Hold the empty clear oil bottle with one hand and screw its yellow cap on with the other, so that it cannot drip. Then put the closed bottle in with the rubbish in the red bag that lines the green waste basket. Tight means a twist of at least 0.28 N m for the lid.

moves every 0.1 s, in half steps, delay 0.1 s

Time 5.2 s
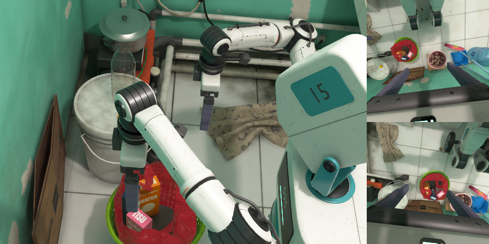C551 R539811514500600500496500400128e601767549 L495764421500600500496500400128e541711363

hold
R500504500 L500504500
R500516500e500516500 L500516500e500516500
R500532500e500530500 L500532500e500534500
R500544500e500542500 L500544500e500542500
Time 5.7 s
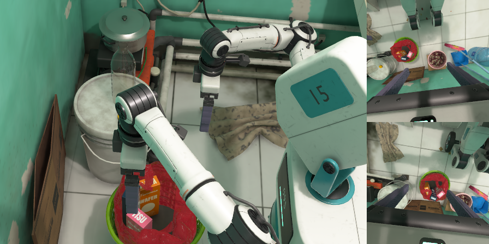C551 R539813514500600500496500400128e601769549 L495767421500600500496500400128e541712363

R500550500e500550500 L500550500e497542497
R500546500e500548500 L500546500e499540497
R500542500e500544500 L500544500e498540499
R500540500e500540500 L500540500e500540500
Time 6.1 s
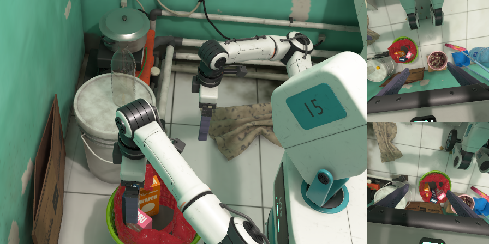C551 R539825514500600500496500400128e601781549 L495779421500600500496500400128e541723362

R500540500e500540500 L500540500e500540500
R500540500e500538500 L500538500e500540500
R500538500e500538500 L500538500e500540500
R500538500e500538500 L500538500e500540500
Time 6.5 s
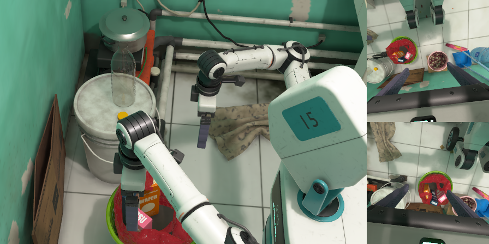C551 R539834514500600500496500400128e601790549 L495787421500600500496500400128e541732362

R500532500e500532500 L500532500e503538503
R500518500e499520502 L500518500e504530506
hold
hold
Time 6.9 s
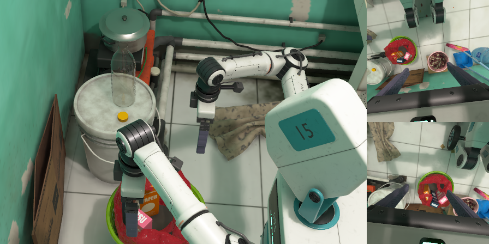C551 R539838514500600500496500400128e601795549 L495792421500600500496500400128e541738363

hold
hold
hold
R493500510499502502460 L500506504500494496500
R484500522500506504460 L502514512499488491500
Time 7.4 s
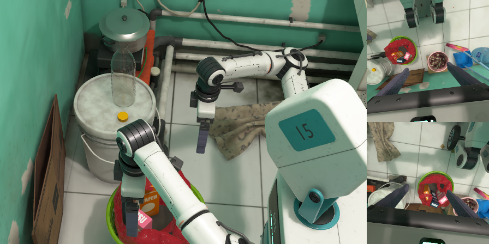C551 R539838514500600500496500400128e601795549 L495792421500600500496500400128e541738363

R472498534501510509460 L504524521501480487500
R463496545502512512500 L508528527502472481500
R460496553502512512460 L506532531502468479500
R460496553503512512460 L506534533504468480500
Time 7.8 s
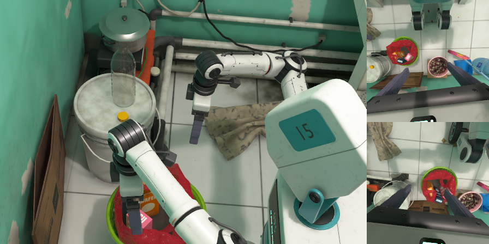C551 R534837521494600500489500401101e601798549 L496796425510599501511500401128e538744369

R460496553503514512478 L506532533506468481500
R458496552503514512500 L504532532506468481500
R460496553503514512500 L504532532509468480500
R460496553505514513500 L505532535509468480500
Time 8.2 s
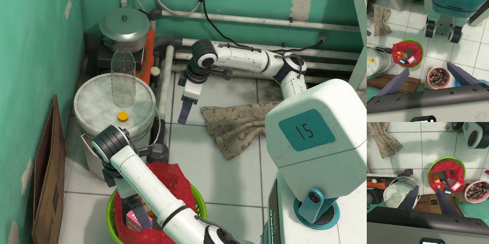C551 R524836534484599503478500402060e601799549 L497804433525596511539500408128e533754375

R460496553505514513500 L502530536510468482500
R459494554505514513500 L502530536512470483500
R460494553505512513500 L503530534513470484500
R460496553505512513500 L501530538513468484500
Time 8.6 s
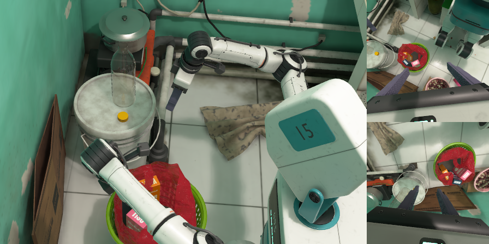C551 R516835545477597508469500405060e601797549 L498810439534591523557500418128e531759374

R459494554505514513500 L499528537515468485500e486508466
R459494554505514513500 L498530536517468486500
R460494553505514513500 L498528534516468487500
R460496553506514511500 L499528537516468487500
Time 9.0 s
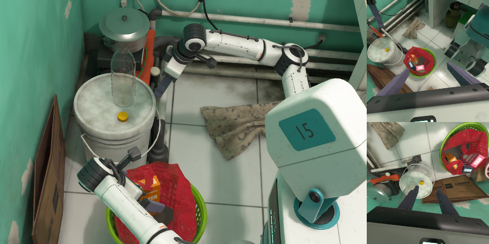C551 R507834557469594514460500408060e601790549 L498817448536584541575500434128e527762367

R461494555506514511500 L498528536518468488500
R461494555506514511500 L496530535519468491500
R461496555506514511500 L496528535519468491500
R460494553508512512500 L496526535519468491500
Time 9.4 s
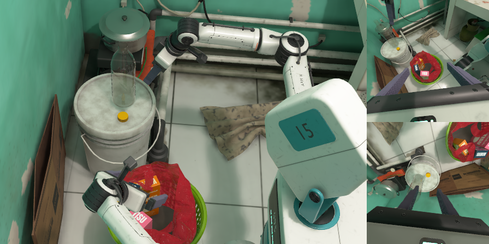C551 R499833569464591521450500413060e598777548 L498823456531574560589500455128e525765358

R460494553508512512500 L494528534520468493500
R462494553508514512500 L494528534521468496500
R461494555508514512500 L492528534521468496500
R461494555508514512500 L492526534521468496500
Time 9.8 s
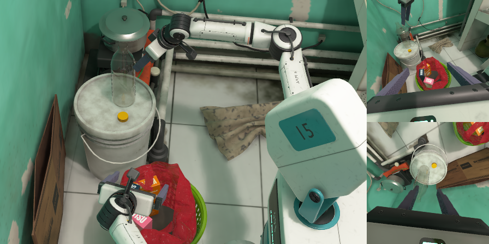C551 R490832581459586530442500419060e592770546 L497829463518562576597500478128e523770350

R462494553509514510500 L490526533520468498500
R462494553509514510500 L490528533522468501500
R464494554509512510500 L491528531521468502500
R466494549507512509500 L491526531521468502500
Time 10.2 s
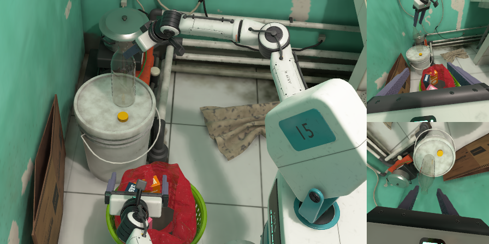C551 R482831593456581539434500425060e582767543 L495836471498549587600500502128e522777346

R476496535506510507500 L491524531521470502500
R484498522505506504500 L491524527520472504500
R493498510 L492516518515478504500
L495510511507486503500e499536506
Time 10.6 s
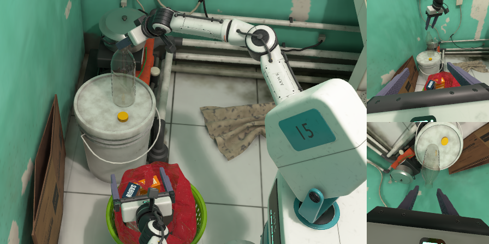C551 R476830601456577546428500430060e575767540 L493841477477535591597500525128e520788348

R500500500 L498504506504494502500e500518504
Le500508500
hold
hold
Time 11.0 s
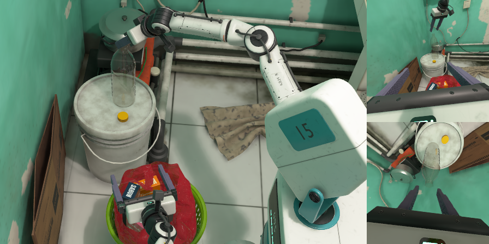C551 R476830601455577546428500430060e574767540 L493843479471531591595500531128e520793349

hold
hold
R495514502
R489530504
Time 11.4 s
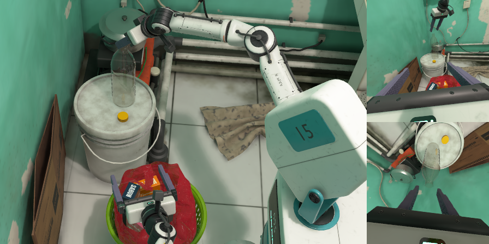C551 R476830601455577546428500430060e574767540 L493843479471531591595500531128e520793349

R484540513
R479540519
R481532518
R488520512
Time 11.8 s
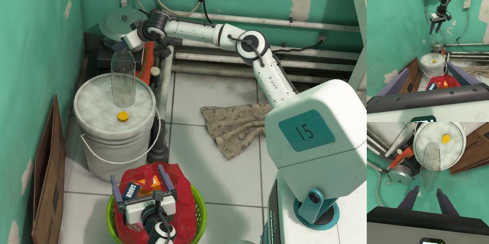C551 R473838604456577546428500430060e568772538 L492843479471531591595500531128e520793349

R495508507
hold
hold
R500500500500500500466
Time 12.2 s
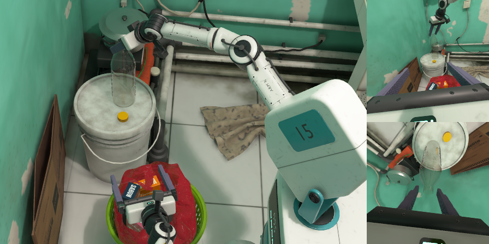C551 R471840605455577546428500430060e565774538 L493843479471531591595500531128e520793349

hold
hold
hold
hold
hold
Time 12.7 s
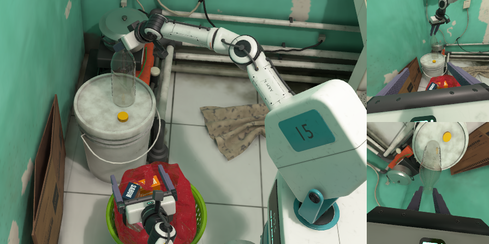C551 R471840605455577546428500430031e565774537 L493843479471531591595500531128e520793349

hold
R500500500500500500494
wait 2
R500480500
R501456498500498500500
R499426487500486500500
R500410474500474500500
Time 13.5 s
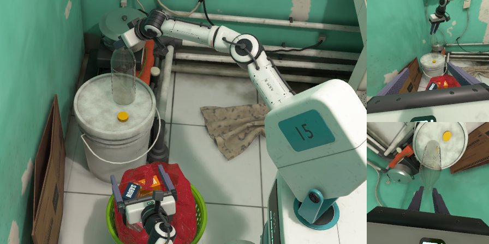C551 R471836605455577546429500430031e566772538 L493843479471531591595500531128e520793349

R504418445500470500500
R507440418500470500500
R510468400500470500500
R512490390498468499500
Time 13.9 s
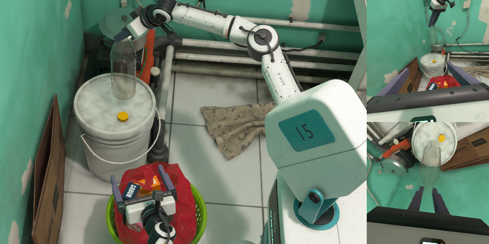C551 R472817591445576534448501415031e581766542 L493843479471531591595500531128e520793349

R511500387498468499500
R512502385498468499500
R512504385498468499500
R514504386498468499500
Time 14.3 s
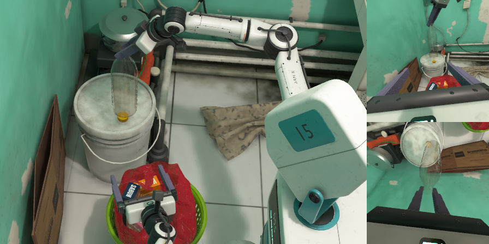C551 R474817570439576522466501406031e590769545 L493843479471531591595500531128e520793349

R515504384498468499500
R515502384498468499500
R515502384498468499500
R515504384498468499500
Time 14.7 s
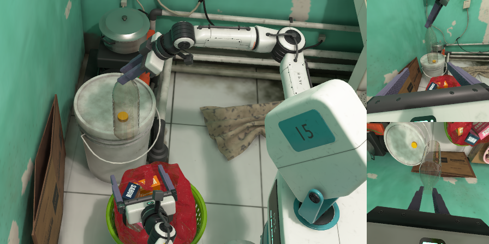C551 R477817545436576507490501401031e595774547 L493843479471531591595500531128e520793349

R515502384498468499500
R515500384498468499500
R516500387498468499500
R516502387498468499500
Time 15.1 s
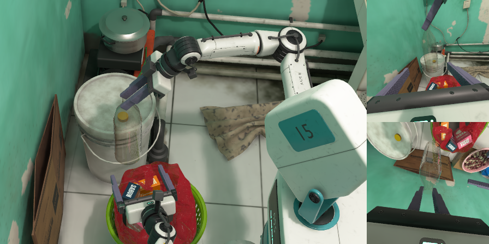C551 R480817519436577492514501401031e595773547 L493843479471531591595500531128e520793349

R520500387500468500500e483480493
R525500387500470500500e481484494
R528502390498470499500e482478492
R530500393498468499500
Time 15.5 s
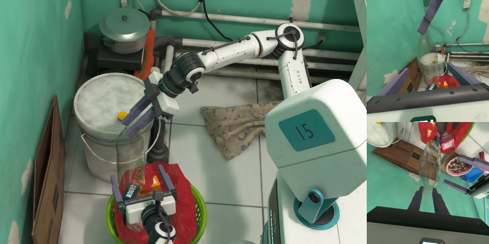C551 R485817494440577478536501407031e592768545 L493843479471531591595500531128e520793349

R529500406500474500500
R526500424500482500500 L500500500500500500468
R518500449
R509500469
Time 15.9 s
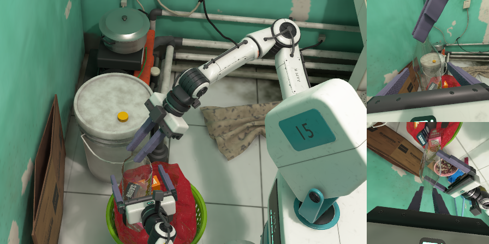C551 R492817472446577466554501416031e587761542 L493843479471531591595500531128e520793349

R504500486
R502498496498498499500
hold
hold
